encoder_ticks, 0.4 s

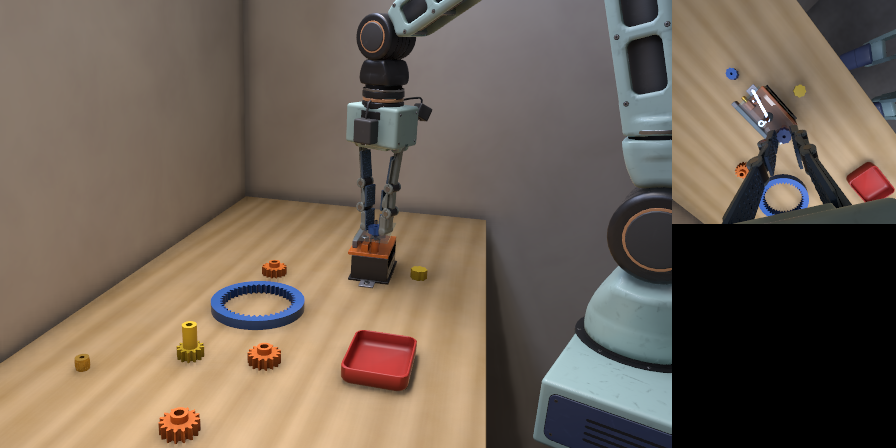R joints -2 9 -8 112 1 59 -92, 437 -40 106, 0 -1 -100, -100 8 0, 23. Torso joints 274. Base. Camera -37 765 397, 54 -78 -31, -82 -58 3
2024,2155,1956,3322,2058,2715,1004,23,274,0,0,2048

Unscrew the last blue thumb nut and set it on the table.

2080,2153,2017,3318,2050,2720,441,0,275,0,0,2048
